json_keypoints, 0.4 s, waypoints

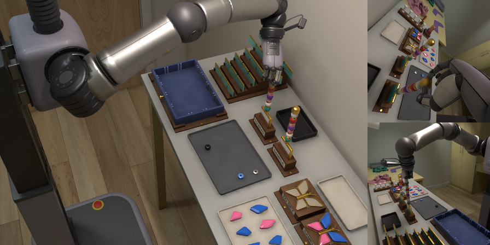R 584 -166 212, 0 0 -100, -43 -90 0, 8, tips 15 24 90, 16 53 91, 6 38 53, -8 36 47. Base. Camera -2 -937 1088, 26 61 -75, 92 -39 0
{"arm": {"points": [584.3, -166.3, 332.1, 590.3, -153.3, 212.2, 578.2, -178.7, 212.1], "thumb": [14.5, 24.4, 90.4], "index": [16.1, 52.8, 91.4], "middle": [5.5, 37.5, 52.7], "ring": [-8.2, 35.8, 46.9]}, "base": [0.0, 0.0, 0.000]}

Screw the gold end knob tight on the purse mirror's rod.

{"arm": {"points": [584.6, -166.8, 332.1, 589.9, -153.7, 212.2, 578.8, -179.2, 212.1], "thumb": [14.5, 23.4, 90.4], "index": [16.6, 53.8, 91.4], "middle": [5.5, 37.0, 53.4], "ring": [-8.2, 35.8, 46.8]}, "base": [-0.1, 0.0, 0.000]}
